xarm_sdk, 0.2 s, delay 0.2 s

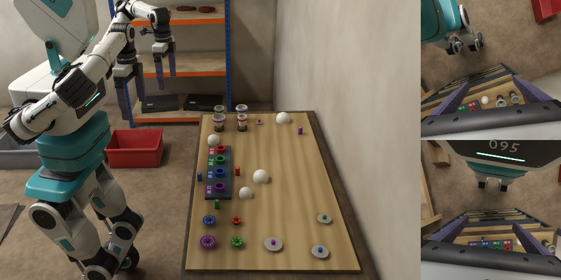R 302 3 279, 0 0 -100, 0 100 0, 128. L 311 310 248, 1 0 -100, 0 100 0, 128. Base. Camera 884 -1107 900, -23 81 -53, 97 25 -4
right.set_servo_cartesian([302.0, 3.4, 279.1, -179.9, 0.2, -180.0])
right.set_gripper_position(850)
left.set_servo_cartesian([310.7, 310.0, 248.2, -179.9, 0.3, 180.0])
left.set_gripper_position(850)
base.move(0.0, 0.0, 0.0)

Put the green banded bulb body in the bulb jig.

right.set_servo_cartesian([305.2, 1.6, 278.1, -180.0, 0.0, -180.0])
left.set_servo_cartesian([313.7, 308.1, 247.3, -180.0, 0.0, 180.0])
base.move(70.2, -6.1, -10.1)
